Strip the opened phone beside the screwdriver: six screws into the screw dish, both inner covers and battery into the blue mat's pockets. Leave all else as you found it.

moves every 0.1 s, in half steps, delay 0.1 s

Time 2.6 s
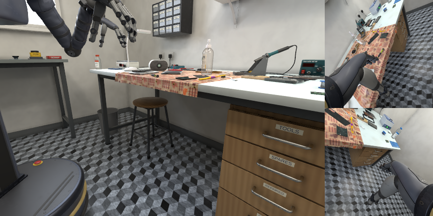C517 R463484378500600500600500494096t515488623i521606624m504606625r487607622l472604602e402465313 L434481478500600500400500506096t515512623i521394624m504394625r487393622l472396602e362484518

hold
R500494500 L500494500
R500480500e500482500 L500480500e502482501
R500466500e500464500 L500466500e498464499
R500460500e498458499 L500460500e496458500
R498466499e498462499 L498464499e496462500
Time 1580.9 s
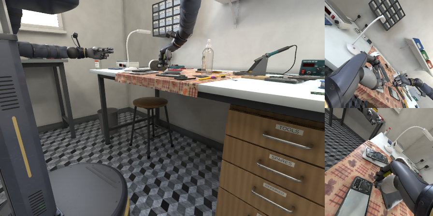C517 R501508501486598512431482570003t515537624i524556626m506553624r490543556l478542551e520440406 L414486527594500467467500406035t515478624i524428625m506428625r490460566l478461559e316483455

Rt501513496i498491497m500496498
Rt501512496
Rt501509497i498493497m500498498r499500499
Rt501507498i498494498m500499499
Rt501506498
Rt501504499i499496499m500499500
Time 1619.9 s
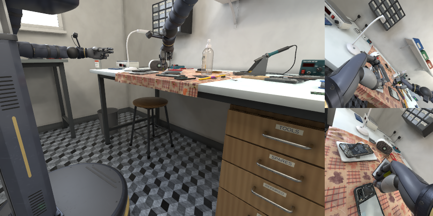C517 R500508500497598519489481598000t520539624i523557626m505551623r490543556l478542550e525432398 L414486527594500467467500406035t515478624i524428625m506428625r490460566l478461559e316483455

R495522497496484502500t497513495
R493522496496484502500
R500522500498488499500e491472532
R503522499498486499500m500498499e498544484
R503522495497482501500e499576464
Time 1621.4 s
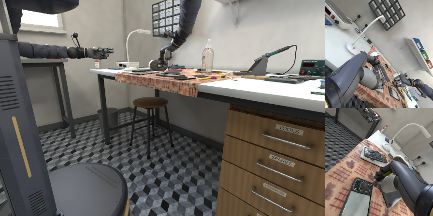C517 R501508501487598513435482574001t519539624i525557626m506553623r490543556l478542550e520441405 L414486527594500467467500406035t515478624i524428625m506428625r490460566l478461559e316483455

R501520498498490499500
hold
R499520497t499514495i497490497m500495498
hold
hold
hold
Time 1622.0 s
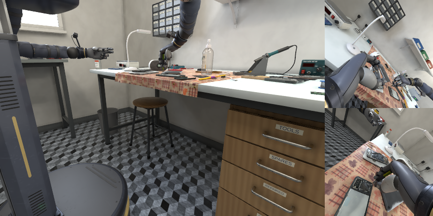C517 R501508501486598512430481569001t518538624i525556626m506553623r490543556l478542550e519441407 L414486527594500467467500406035t515478624i524428625m506428625r490460566l478461559e316483455

R498512499t499511496i498492497m500497499
R496504500t498510496i498493497m500498499
R496500500t498509497i498494497
R496494500t498508497i498495498m500499499
Rt499510497i498494498m500498499
Rt499508498i498494498m500498499
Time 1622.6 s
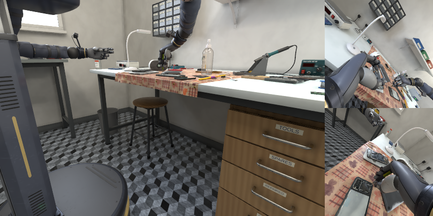C517 R500508501486598511430482569002t518538624i525557626m506554624r490543556l478542550e519441407 L415486528594500467467500406035t515478624i524428625m506428625r490460566l478461559e316483455

Ri498493498
hold
Rt499506498i498493498m500498499
Rt499505498i498494498m500499499l500500501
Rt499504499i498495498m500499500r500500501
Rt499503499r500499502l501499502
Rr500499503l501499502
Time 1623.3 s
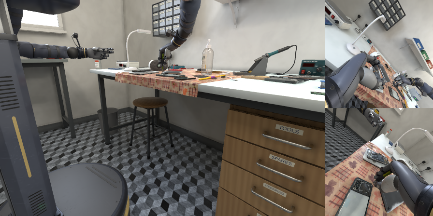C517 R500507501486598511430482569003t518538624i524557626m506554624r490543556l478542551e519440407 L415486528594500467467500406035t515478624i524428625m506428625r490460566l478461559e316483455

Rl501499502
Rt500503499i499496499m501500500r500500502l501499502
hold
hold
Rm500500499r500500501
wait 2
R498500499500516500500e510488485
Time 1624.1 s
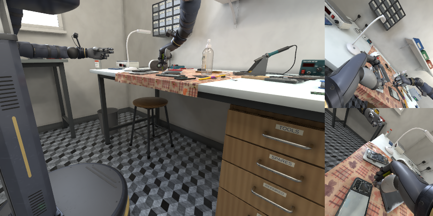C517 R500507501486598511430482569003t518538624i524558626m506554624r490542560l479540554e519440407 L415486528594500467467500406035t515478624i524428625m506428625r490460566l478461559e316483455

R498500499500532500500t499504498i499495498m500498499
R501498498500538500500t500505498i499494498r500500499
R499498497500538500500r500500498l500501499
R498500499498536499500t500509498i498493498m500497499
R499500502498536499500t500511496m500496498r500501498l500501498
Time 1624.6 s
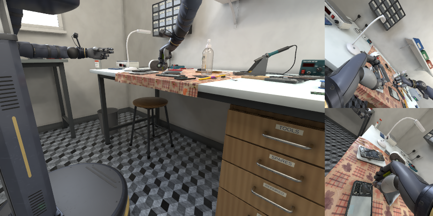C517 R500507501489598514450483585003t518537624i525557626m506554624r490542559l479540554e523436401 L415486528594500467467500406035t515478624i524428625m506428625r490460566l478461559e316483455

R499500502500530500500t501512496i498492497r500501498e510448511
R500500500500524500500m500496498l500501498
R500500500500522500500t500506498i498494498m500498499r499501498e503458518
R497500498500522500500e502494497
R496500500500524500500t500505498
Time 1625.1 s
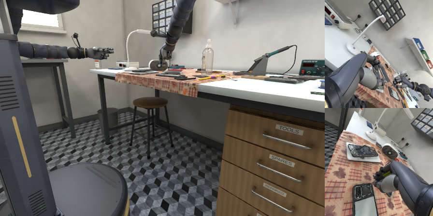C517 R500508501494599516475483595002t519538624i525557626m506554624r490543557l478542551e525424404 L415486528594500467467500406035t515478624i524428625m506428625r490460566l478461559e316483455

R500500500500528500500
R503500499500532500500
R502500501500536500500t500507498
R501498503500538500500t500509498
R499498502501538498500t500509497i498493497m500497498
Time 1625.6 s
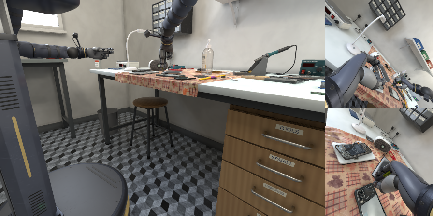C517 R500508501498599516502484599003t519538624i524557626m506553624r490543556l478542551e524436397 L415486528594500467467500406035t515478624i524428625m506428625r490460566l478461559e316483455

R500500500501536498500
R499500502500536500500t500507498i498494498m500498499e486526510
R497500501498538499500t500506498
R497500501498538499500t500508498i499493498m500497499
R497502501500536500500t500509497
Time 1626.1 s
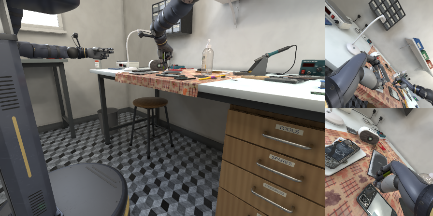C517 R500507501505599516537484592002t519538624i524558626m506554624r490543556l478542551e520446398 L415486528594500467467500406035t515478624i524428625m506428625r490460566l478461559e316483455

R499500502500536500500t500507498m500498499
R499500502498538499500t499505498i498494498
R497500501498536499500t499504498i498495498m500499499e481514533
R497500501501536498500r500499501l501499501
R499498502499536497500r500499502l501499502
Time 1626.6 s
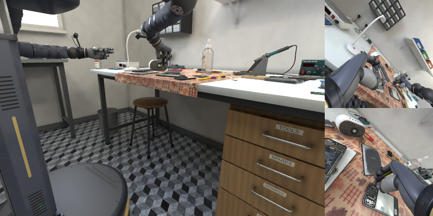C517 R500507501510599513566484573003t519538624i525557626m506553624r490543556l478542551e515452405 L415486528594500467467500406035t515478624i524428625m506428625r490460566l478461559e316483455

R499500502498538499500t500508498i498494498m500498499
R499500502500538500500t500511497i498493498m500497498r500501500l500501500
R499500502500536500500r500501499
R500500500498536499500i498492497m500496498r500501498l500500499e474506536
R500500500498526499500t500508497l500500499
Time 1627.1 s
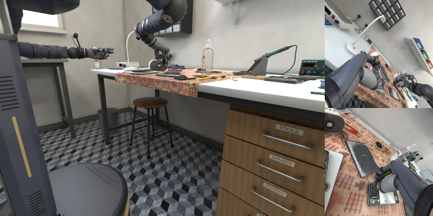C517 R499507502514599509588484545002t519539624i524558626m506554624r490543557l478542552e507457414 L415486528594500467467500406035t515478624i524428625m506428625r490460566l478461559e316483455

Rt500507498i499493498m500497499
Rt500506498
Rm500498499
Rt500505498i498494498
Ri498495498m500499499
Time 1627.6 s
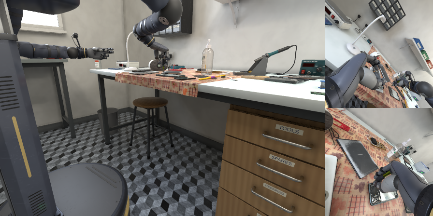C517 R500507501515599506592484535002t519538624i525557626m506553624r490543556l478542551e505457417 L415486528594500467467500406035t515478624i524428625m506428625r490460566l478461559e316483455

Rt499504499r500499501l501499501
Rt499505498r500499502l501499502
Rt500507498i499494498m500498499r500499501l501499501
Rt500509498m500497499
Rt500510497i498493497r500501499l500501499
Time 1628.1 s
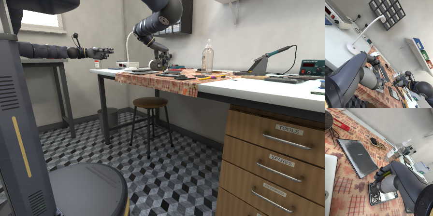C517 R500507501515599506592484535003t518538624i524557626m506554624r490542558l478541553e505457417 L415486528594500467467500406035t515478624i524428625m506428625r490460566l478461559e316483455

Rt500509497r500501498
Rt500506498i498494498l500501499
Rt500505498m500498498r500500499
Rm500498499
R499500497500498500500i499494498r500500501l501499501
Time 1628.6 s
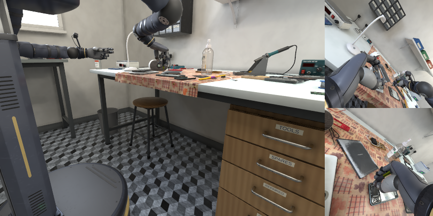C517 R500507501515599506592484535002t519538624i524557626m506553624r490543556l478542551e505457417 L415486528594500467467500406035t515478624i524428625m506428625r490460566l478461559e316483455

R498502496500494500500t500506498
R498504496502494501500t500507498i498494498m500497499
Rr500500499l500501499
R500502500
R500502500
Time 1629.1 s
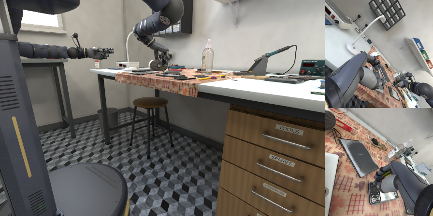C517 R499508501515599507591484538002t519538624i524557626m505553624r490543557l478541552e506457415 L415486528594500467467500406035t515478624i524428625m506428625r490460566l478461559e316483455

hold
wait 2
Rt500508498i499493498m500497498
Rt500508497
hold
Rt500507498i498494498
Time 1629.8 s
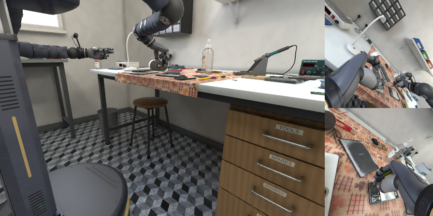C517 R499508501515599507591484538002t519538624i525557626m505553624r490543556l478542551e506457415 L415486528594500467467500406035t515478624i524428625m506428625r490460566l478461559e316483455

Rt499506498m500498499
Rt500508497i498493497m500497498
hold
Rt500508498i498493498
Rt500511497i498492498m500496498
R500502500t500514495i498490497m500494497
R500504500t500513495i498491496m500495497
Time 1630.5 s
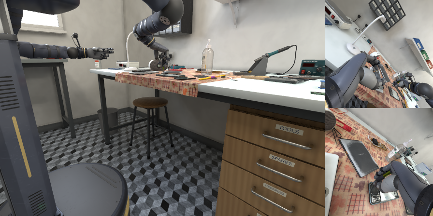C517 R499508501515599507591484538002t519538624i524557626m505553624r490543556l478542551e506457415 L415486528594500467467500406035t515478624i524428625m506428625r490460566l478461559e316483455

R500506500t500509497i498492497m500496498
Rt500507498i498494498m500497499
hold
Rt500507498
Rt500506498i498494498m501498499
Rt499505498i498495498
Rt499504499m500499499r500500501l501499501
Rt499503499r500499502l501499502
R500506500t499506498i499494498m500498499
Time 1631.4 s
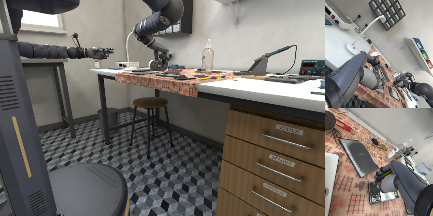C517 R499508501515599507591483538003t519538624i524557626m506554624r490543557l478541551e506457415 L415486528594500467467500406035t515478624i524428625m506428625r490460566l478461559e316483455

Rt500509497i499493498m500497499r499500500
Rt500510496i498492497m500496498l500500499
Rt500510497r500501498
Rl500501499
Rt500511496i498491497m500495498l500501499
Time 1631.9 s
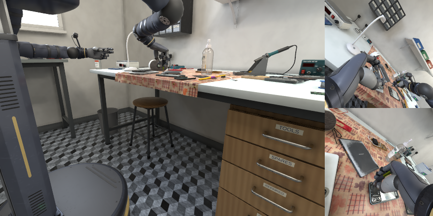C517 R499508501515599508591483538002t518539624i524557626m505553624r490543557l478541552e506457415 L414486528594500467467500406035t515478624i524428625m506428625r490460566l478461559e316483455

R501508498
R501514498
R502522497t500510497i498492497m500496498
R502522497
R502522497497500501500t498510496m500498499
hold
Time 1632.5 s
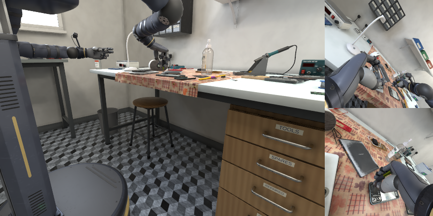C517 R499508501515598508591483538001t519539624i524557626m505553623r490543556l478542551e506458415 L414486527594500467467500406035t515478624i524428625m506428625r490460566l478461559e316483455

Rt498509497
Rt498512496i498491497m500497499
Rt499514495i498490497m500496498
Rt499515494m500495498
Rt499514495m500496498
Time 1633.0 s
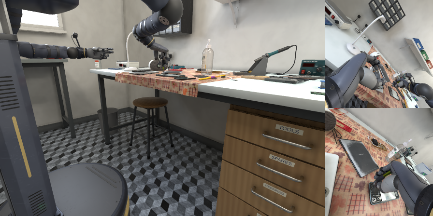C517 R499508501515598508591483538001t518539624i525556626m505553624r490543556l478542551e505458415 L414486527594500467467500406035t515478624i524428625m506428625r490460566l478461559e316483455

Rt499513496i497491497
Rt499512496i497492497m501497499
Rt499510496
Rt498509497i498493497m501498499
Rt498507498m500498500
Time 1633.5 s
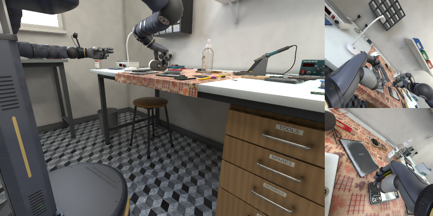C517 R499508501515598508591483538001t518539624i524557626m506554624r490543556l478542551e505458415 L414486527594500467467500406035t515478624i524428625m506428625r490460566l478461559e316483455

Rt498508497
Rt499510497m500497499
hold
hold
R502522497496496502500
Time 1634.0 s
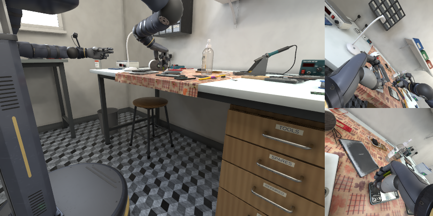C517 R499508501515598508591483538002t518539624i525557626m506554624r490543556l478542551e505458415 L414486527594500467467500406035t515478624i524428625m506428625r490460566l478461559e316483455

R502522497497490501500
R503522495497484501500
R503522495496480502500t498508497m500498499
R503522495496476502500
R503522495497472501500
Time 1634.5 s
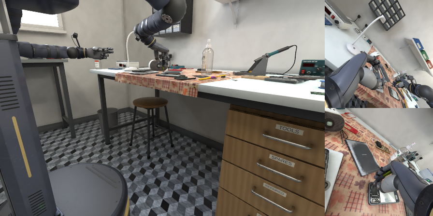C517 R499508501514599510585483549002t518539624i525557626m506554624r490543556l478542551e508457412 L414486527594500467467500406035t515478624i524428625m506428625r490460566l478461559e316483455

R503522495497468501500t498509497m500497499
R506522494497466501500t499512496i498491497m500496499e525484469
R506522494497462501500
R506522494496460502500
R506522494496460502500
